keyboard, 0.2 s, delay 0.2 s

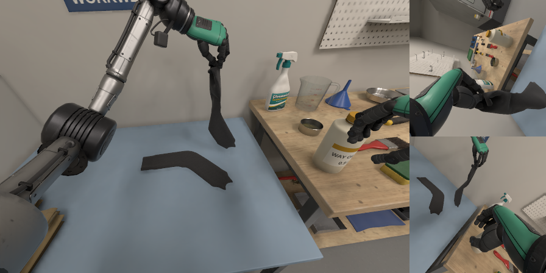R 294 204 209, -9 97 24, -34 -26 90, 30, tips 15 24 124, 21 69 125, 4 69 125, -13 70 122, -28 72 109. L 38 133 518, 24 84 48, -96 16 21, 0, tips 15 -40 124, 21 -52 126, 3 -47 125, -13 -47 121, -28 -49 109. Base. Head 14 33. Camera 1316, -2 63 77, 100 3 0

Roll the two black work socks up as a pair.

L> d3 s6 i1 e4 j1
